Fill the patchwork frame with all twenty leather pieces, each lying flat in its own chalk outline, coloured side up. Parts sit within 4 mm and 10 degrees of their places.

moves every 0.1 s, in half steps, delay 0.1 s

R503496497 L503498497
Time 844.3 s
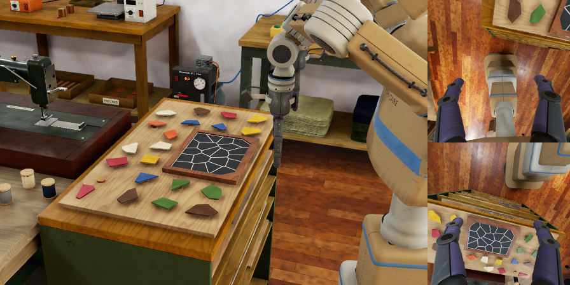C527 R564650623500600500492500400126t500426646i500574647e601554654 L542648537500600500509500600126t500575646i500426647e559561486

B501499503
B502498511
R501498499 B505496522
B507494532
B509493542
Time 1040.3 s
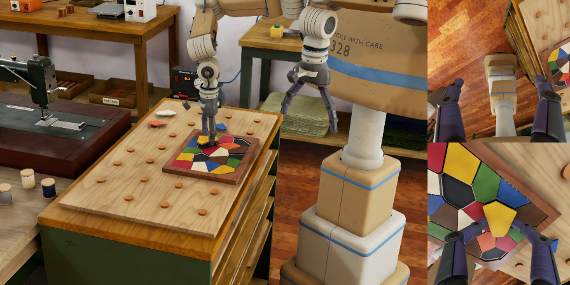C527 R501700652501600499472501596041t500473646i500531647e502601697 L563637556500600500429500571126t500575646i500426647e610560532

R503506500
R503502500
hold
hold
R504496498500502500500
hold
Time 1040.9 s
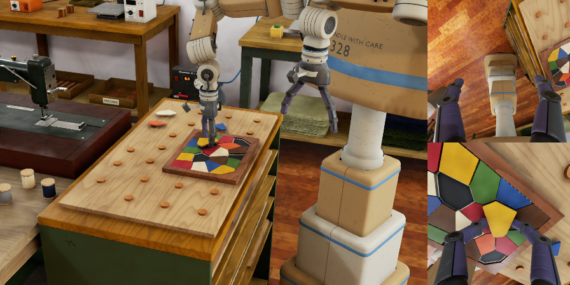C527 R501701652501600499472501596041t500473646i500531647e502601697 L563637556500600500429500571126t500575646i500426647e610560532

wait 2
Ri500499500
R503496500t500499500i500499500
Rt500498500i500502500
Rt500495500i500505500
Rt500489500i500509500
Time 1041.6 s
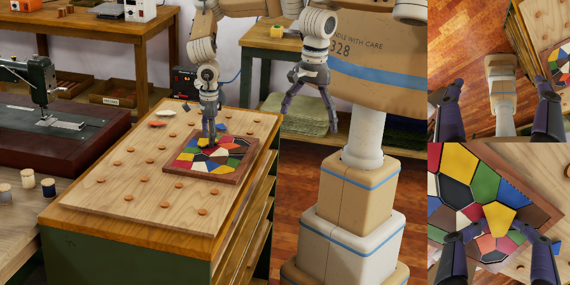C527 R501701652501600499473501596043t500471646i500531647e502601697 L563637556500600500429500571126t500575646i500426647e610560532

Rt500491500i500506500
hold
hold
R503494500
R503492500
R495484506500498500500
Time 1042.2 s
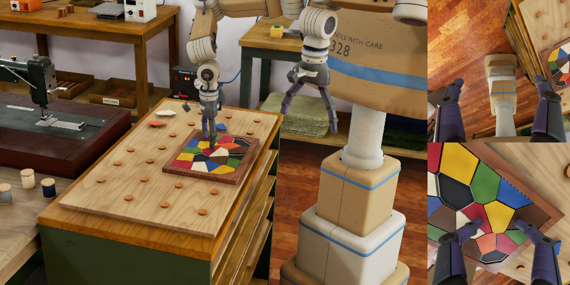C527 R501701652501600499473501596059t500462646i500538647e502601697 L563637556500600500429500571126t500575646i500426647e610560532

R482476519500496500500
R460474537501492501500
R440480556501488501500
R424488569500486500500
R418494576499484501500
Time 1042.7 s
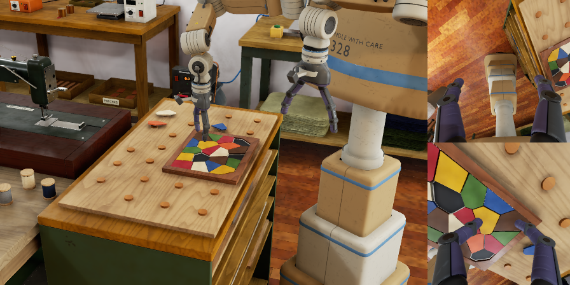C527 R493697659501600500467500594059t500462646i500538647e504598703 L563637556500600500429500571126t500575646i500426647e610560532

R415496579500482503500
R416496575501482501500
R430496563501486501500
R455496543501492501500
R474496528500494503500
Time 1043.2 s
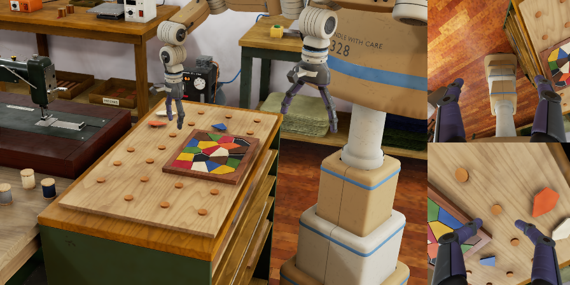C527 R469696680501600500453501588059t500462646i500538647e506596706 L563637556500600500429500571126t500575646i500426647e610560532

R479494522500494503500
R479496522501494501500
R479498519e487498479
R479498519500496500500e482488475
R472498524500494500500e480480465
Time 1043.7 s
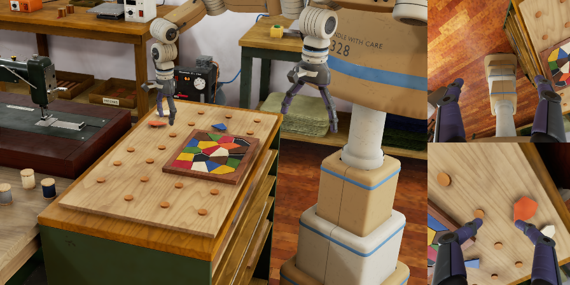C527 R464697685501600500450501586059t500462646i500538647e505596704 L563637556500600500429500571126t500575646i500426647e610560532

R463496537501492501500e475480457
R459494544503492503500e476488456
R467498538501494501500e483502460
R478504526501496501500
R489504515501496501500
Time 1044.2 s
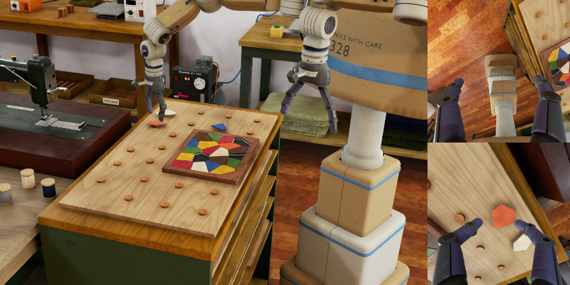C527 R453697693500600500444500583059t500462646i500538647e500593695 L563637556500600500429500571126t500575646i500426647e610560532

hold
hold
hold
hold
hold
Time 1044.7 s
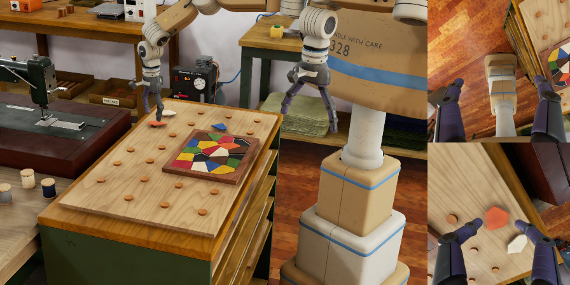C527 R451698695500600500443500582059t500462646i500538647e499594693 L563637556500600500429500571126t500575646i500426647e610560532

hold
R506494500
R508494500
hold
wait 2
R503496500493500504500
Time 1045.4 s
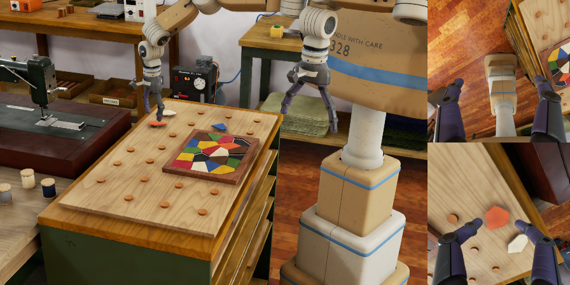C527 R452698695500600500443500582059t500462646i500538647e500594693 L563637556500600500429500571126t500575646i500426647e610560532

hold
R503496500493500504500
R503496497494500503500
hold
R506496500
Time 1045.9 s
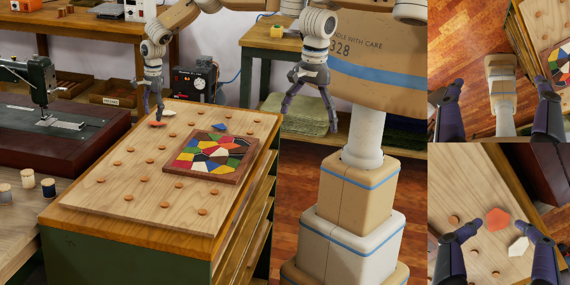C527 R452698695497600495443503582059t500462646i500538647e501594697 L563637556500600500429500571126t500575646i500426647e610560532

hold
hold
R507498504494502503500
R510500507490502505500
R512500508486502506500
R510500507486502506500
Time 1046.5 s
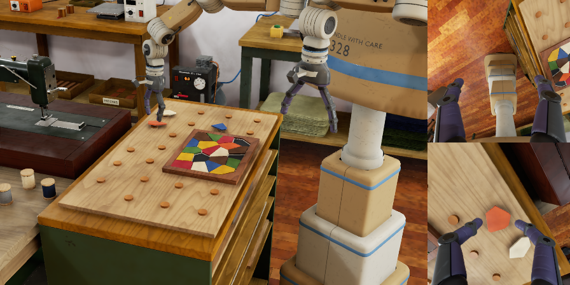C527 R452699695495599490444505582059t500462646i500538647e502594700 L563637556500600500429500571126t500575646i500426647e610560532

R509498505
hold
hold
hold
hold
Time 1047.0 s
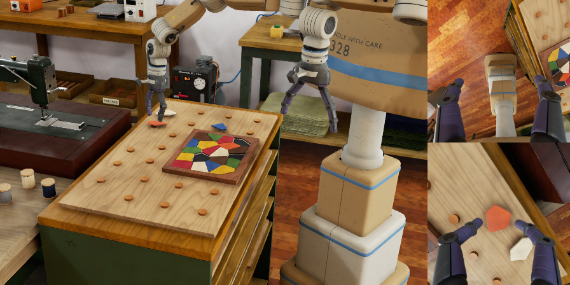C527 R453699696493599486444508583059t500462646i500538647e505594703 L563637556500600500429500571126t500575646i500426647e610560532

hold
R504484501499514499500
R504474498498532496500
R504478498498556490500
R503488497498574487500e497512489
R503494497498584487500e493518490
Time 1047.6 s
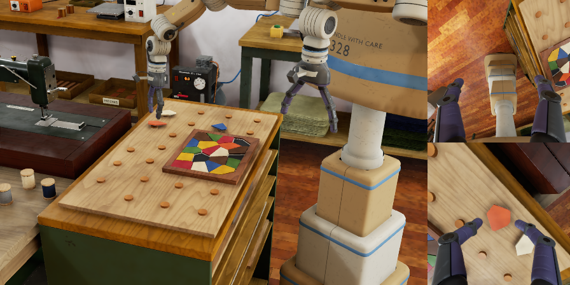C527 R453696696493599486465511593059t500462646i500538647e505593705 L563637556500600500429500571126t500575646i500426647e610560532

R506496500500588486500
R504496498501590487500
R503496497500590489500
R503494497500592489500
R503496497501590490500
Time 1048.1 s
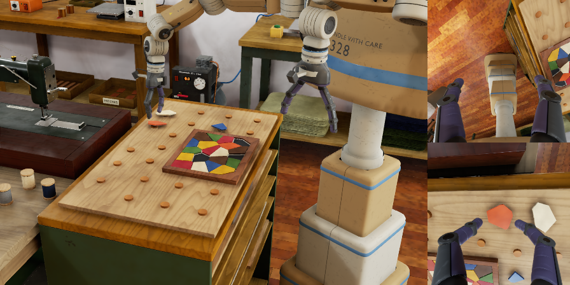C527 R453696696496599490551511585059t500462646i500538647e504596702 L563637556500600500429500571126t500575646i500426647e610560532

R503496497501592490500
R503496497501594493500
R504496498501592493500
R504496498503590491500
R503496497501590493500
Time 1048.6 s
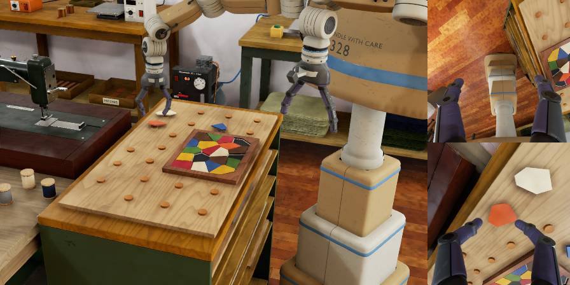C527 R453696695497600494597504526059t500462646i500538647e503598701 L563637556500600500429500571126t500575646i500426647e610560532

R503496497503594494500
R504496498504592496500
R503496497504590496500
R504498498503582497500
R506502497503568497500
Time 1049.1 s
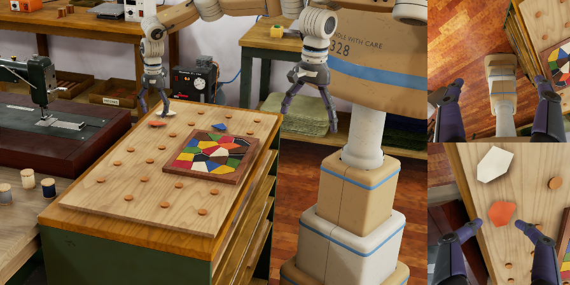C527 R452696695499600498584500445059t500462646i500538647e502600697 L563637556500600500429500571126t500575646i500426647e610560532

R506506497501548499500
R506506500501530499500
R506502500500512500500
hold
R506496500
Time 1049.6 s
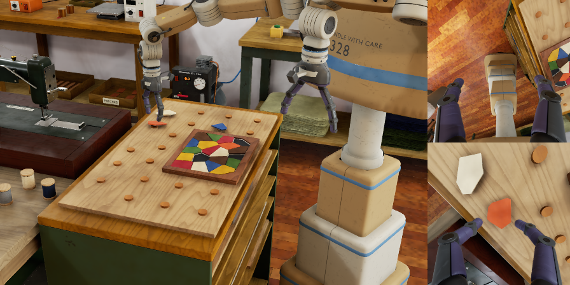C527 R452698695500600499556499417059t500462646i500538647e501603694 L563637556500600500429500571126t500575646i500426647e610560532

hold
hold
hold
R507494501495502506500
R507492501488502510500
R507492501483502512500
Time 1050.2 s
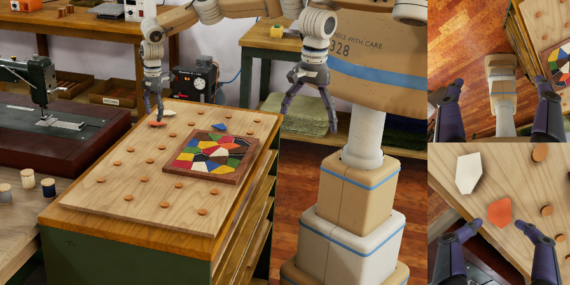C527 R452698695498600497555499417059t500462646i500538647e502602696 L563637556500600500429500571126t500575646i500426647e610560532

R507498501482502513500
R506514500486502512500
R506530500489500509500
R506530500492500506500
R506524500493500504500
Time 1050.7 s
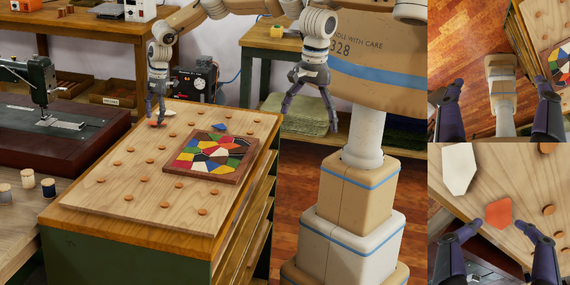C527 R452703695489598485555493417059t500462646i500538647e507601706 L563637556500600500429500571126t500575646i500426647e610560532

R506510500
hold
hold
Rt500505500i500495500
hold
Rt500505500i500495500
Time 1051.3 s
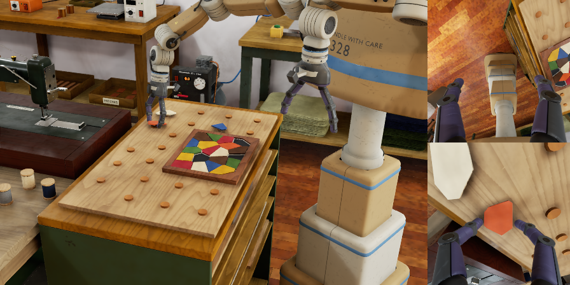C527 R453705695487598483555492417056t500463646i500536647e508602706 L563637556500600500429500571126t500575646i500426647e610560532

Rt500505500i500495500
Rt500506500i500495500
Rt500502499i500498499
hold
hold
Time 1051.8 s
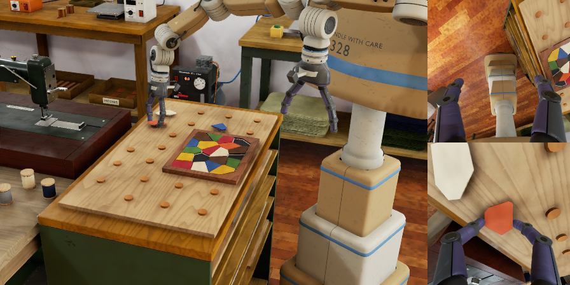C527 R453705695487598483555492417050t500466646i500532647e508602706 L563637556500600500429500571126t500575646i500426647e610560532

Rt500501500
hold
hold
R503494500
R503490500
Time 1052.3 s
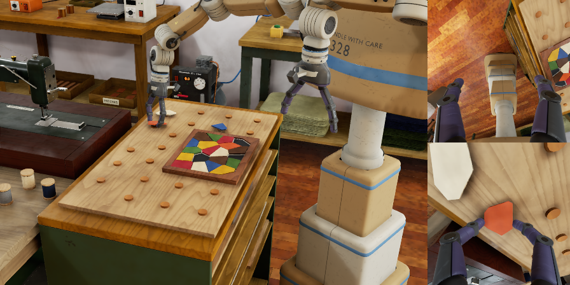C527 R453705695487598483555492417050t500466646i500532646e508602706 L563637556500600500429500571126t500575646i500426647e610560532

R503486500
R504484501
R504484498507500496500
R503482497515500490500
R501482496521500487500
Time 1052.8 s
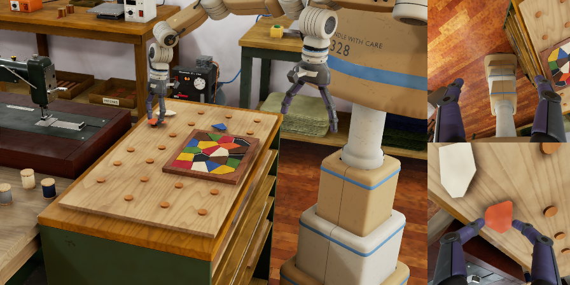C527 R453702695490598486555494417049t500466646i500532646e507601706 L563637556500600500429500571126t500575646i500426647e610560532

R504480496522498485500
R511472488515486490500
R519468480507468496500
R527478471503444500500
R534490458501426501500
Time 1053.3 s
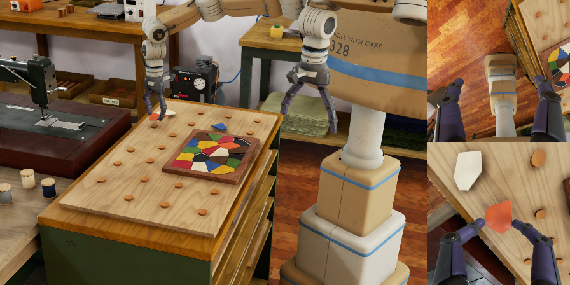C527 R454697692498600498568500427049t500466646i500532646e503601699 L563637556500600500429500571126t500575646i500426647e610560532

R537496449501414501500e504486507
R539496446501408501500e500486503
R539496446501408501500
R539496446501406501500
R539496446503408500500
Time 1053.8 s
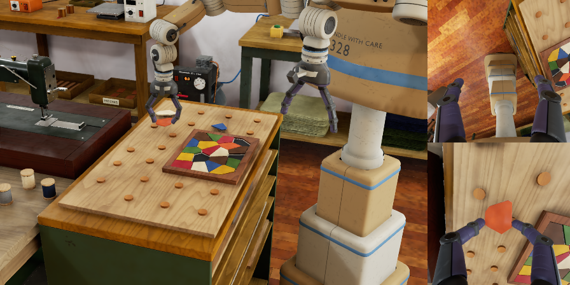C527 R463696679498600499600502499049t500466646i500532646e505597703 L563637556500600500429500571126t500575646i500426647e610560532

R541496445501406499500
R539496446500406500500
R539498446500406500500
R539498449501408501500
R538496448501408501500
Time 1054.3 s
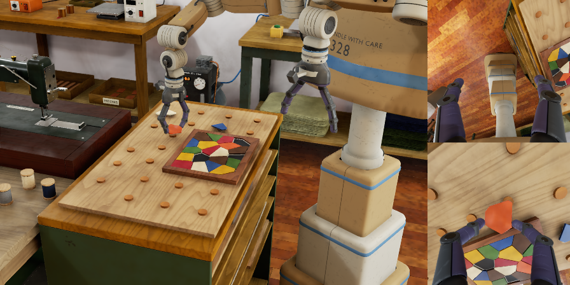C527 R474697663499600499559502581049t500466646i500532646e503597700 L563637556500600500429500571126t500575646i500426647e610560532

R539496446500406500500
R539496446501406499500
R539496446501406499500e483500462
R539496446500406500500e483500460
R538496448500408500500e486504462
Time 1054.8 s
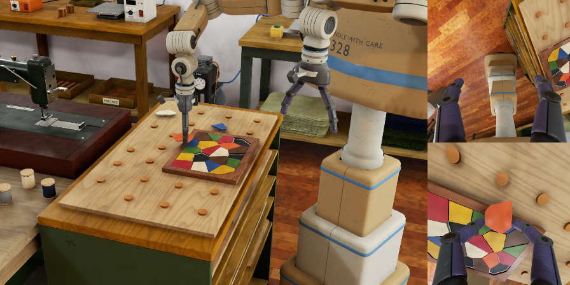C527 R483696650500600499485501599049t500466646i500532646e500598694 L563637556500600500429500571126t500575646i500426647e610560532

R538498448500406500500e486506457
R538496448500406500500e486504451
R538496448500408500500e487502452
R535500454500418500500e488502451
R531506461500430500500e492504456
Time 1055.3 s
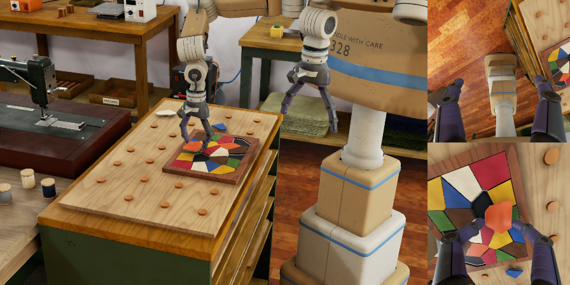C527 R492697636500600500415500553049t500466646i500532646e497598683 L563637556500600500429500571126t500575646i500426647e610560532

R520508472500452500500e496510469
R514508483500470500500e498508479
R507502493500488500500
R504498498
hold
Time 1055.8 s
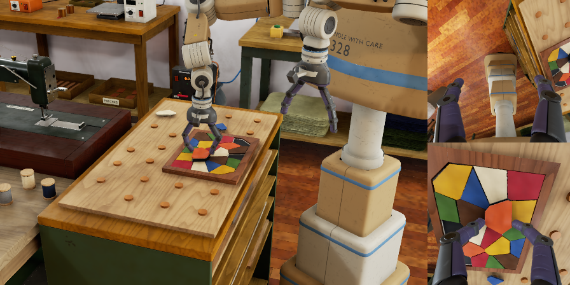C527 R496699631500600500403500523049t500466646i500532646e495600676 L563637556500600500429500571126t500575646i500426647e610560532

hold
hold
hold
hold
R501498501
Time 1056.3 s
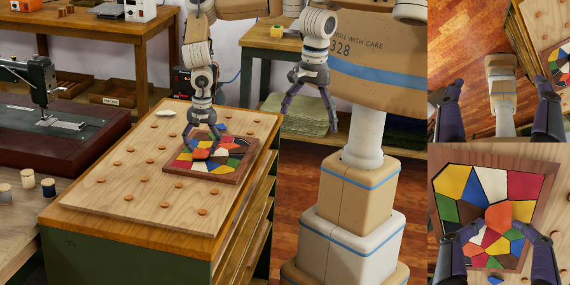C527 R496699631500600500403500524049t500466646i500532646e495600676 L563637556500600500429500571126t500575646i500426647e610560532

hold
hold
hold
R503502500
R503508503500498503500
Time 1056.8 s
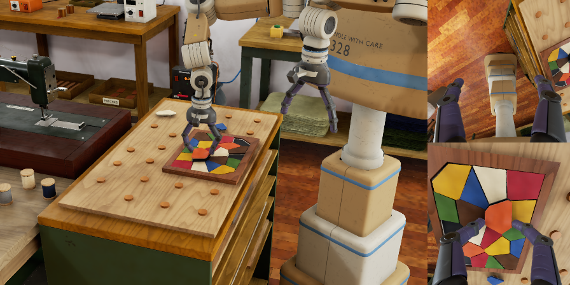C527 R496699631500600500403500524049t500466646i500532646e495600676 L563637556500600500429500571126t500575646i500426647e610560532

R503510503
R503508500
hold
R503498500
hold
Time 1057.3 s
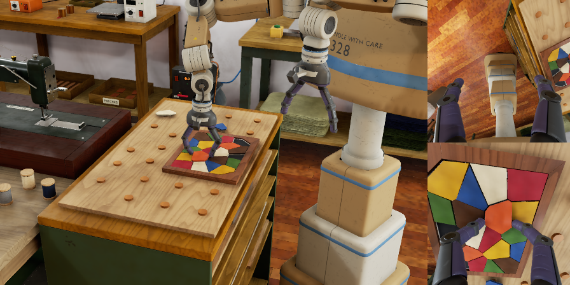C527 R496702631499600500403499523049t500466646i500532646e496601675 L563637556500600500429500571126t500575646i500426647e610560532

hold
hold
R506498500
hold
Rt500501500
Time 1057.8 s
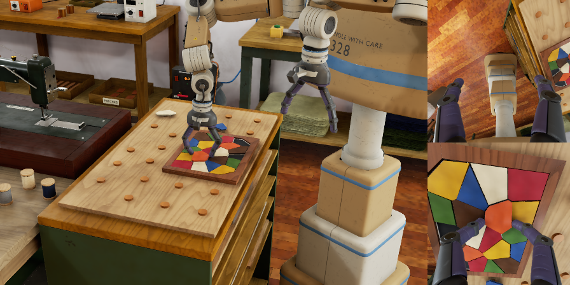C527 R496702631499600500403499523049t500467646i500532646e496601675 L563637556500600500429500571126t500575646i500426647e610560532

hold
Ri500498500
hold
hold
Rt500499500i500501500
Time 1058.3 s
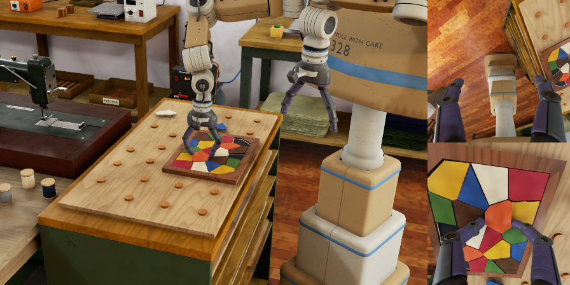C527 R496702631499600500403499523048t500467646i500531646e496601675 L563637556500600500429500571126t500575646i500426647e610560532

R501496501500500500500t500498500i500503500
Rt500497500i500504500
hold
hold
R504496498
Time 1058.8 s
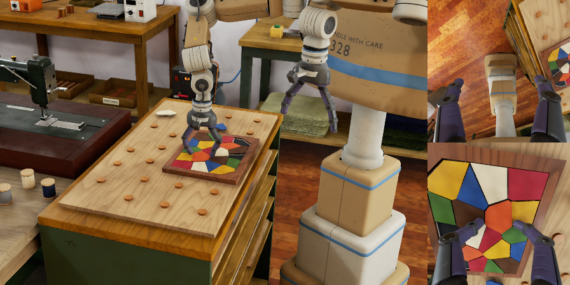C527 R496702631499600500403499523054t500464646i500535646e496601675 L563637556500600500429500571126t500575646i500426647e610560532

R504494498
R503488503500504500500
R506478517500518500500
R511472532500538500500
R519476553500562500500
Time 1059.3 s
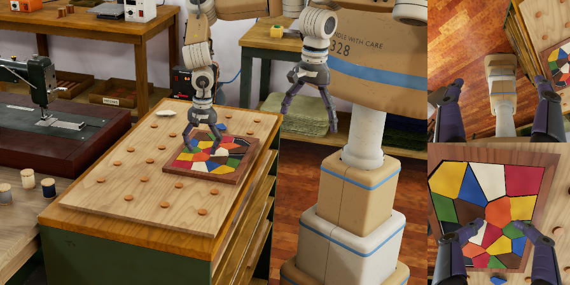C527 R496699633499600500405500532054t500464646i500535646e496600677 L563637556500600500429500571126t500575646i500426647e610560532

R524486571500582500500
R527492583499592499500
R525496584499598499500
R528498587501602499500
R528498587501602499500
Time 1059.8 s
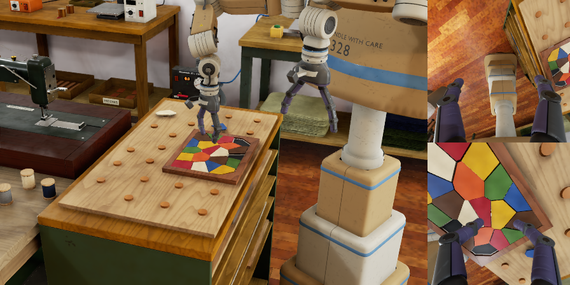C527 R502697653500600499457501590054t500464646i500535646e501598697 L563637556500600500429500571126t500575646i500426647e610560532

R527496585501600499500
R527498585500600500500
R527502585500600500500
R527506585501598499500
R524508574501586499500e547484544 Le497500506
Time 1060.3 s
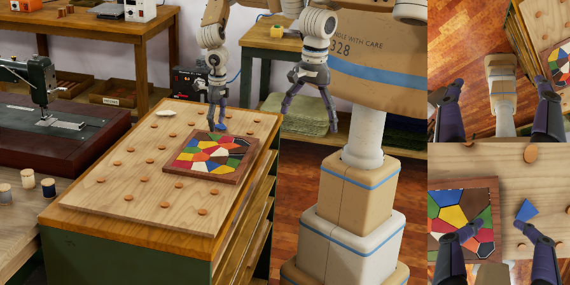C527 R508697676500600500547500589054t500464646i500535646e514592716 L563637556500600500429500571126t500575646i500426647e610560532

R519508562500572500500
R514508541500550500500
R509508525500528500500
R506504511501512501500
hold
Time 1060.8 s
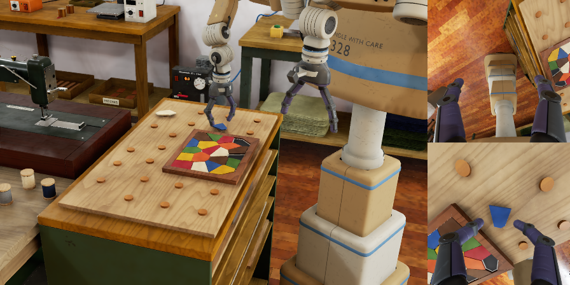C527 R512700689501600500583500556054t500464646i500535646e523589724 L563637556500600500429500571126t500575646i500426647e610560532

R503496500500500500500
hold
hold
R501500499t500501500i500499500
R501510499t500505500i500495500
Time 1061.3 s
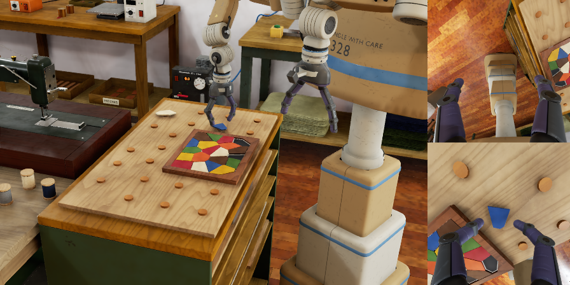C527 R512701689501600500583500555054t500464646i500535646e523589724 L563637556500600500429500571126t500575646i500426647e610560532

R503522500
R504524501t500505500
R504518501i500497500
R504508501t500504499i500495499
Rt500502500i500497500
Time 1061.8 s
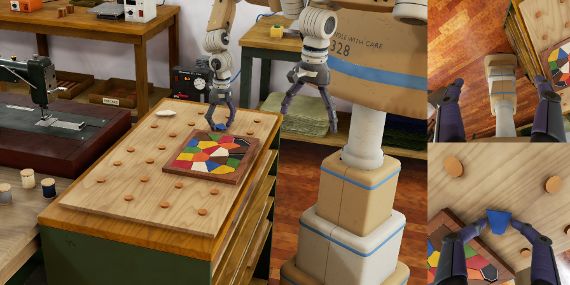C527 R512706689501600500583500555042t500470646i500529646e519591721 L563637556500600500429500571126t500575646i500426647e610560532

R503498500t500500501i500500501
Rt500499501i500501501
Rt500505500i500496500
Ri500495500
Rt500506500
Rt500506500i500495500
Rt500501500i500499500
